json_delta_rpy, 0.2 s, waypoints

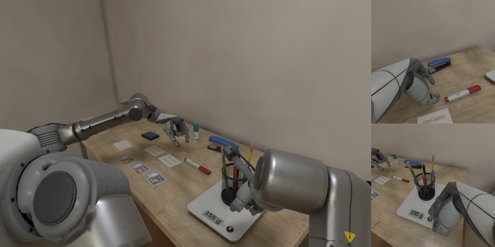R 216 -486 892, 22 49 -84, 77 -62 -16, 0, tips 22 48 87, 19 51 134, 7 47 80, -11 43 71. L 601 -321 877, -28 -38 -88, -70 71 -8, 16, tips 15 -28 135, 17 -73 135, 7 -47 81, -11 -43 72. Camera -180 -421 1255, 93 10 -35, 9 -100 -4

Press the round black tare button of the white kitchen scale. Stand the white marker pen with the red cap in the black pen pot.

{"right": {"position": {"x": 0.2, "y": -0.1, "z": -0.1}, "rotation": {"roll": 0.6, "pitch": -0.3, "yaw": -0.1}, "thumb": {"thumb_x": 0.5, "thumb_y": 0.0, "thumb_z": 0.0}, "index": {"index_x": -0.8, "index_y": 0.8, "index_z": -0.4}, "middle": {"middle_x": 0.3, "middle_y": -0.2, "middle_z": 0.8}, "ring": {"ring_x": 0.0, "ring_y": 0.0, "ring_z": -0.1}}, "left": {"position": {"x": -7.0, "y": 7.9, "z": 3.2}, "rotation": {"roll": 1.7, "pitch": 4.0, "yaw": 0.1}, "thumb": {"thumb_x": 0.1, "thumb_y": 0.0, "thumb_z": 0.0}, "index": {"index_x": -0.2, "index_y": -0.2, "index_z": 0.0}, "middle": {"middle_x": -0.1, "middle_y": 0.0, "middle_z": 0.2}, "ring": {"ring_x": 0.0, "ring_y": 0.0, "ring_z": 0.1}}}
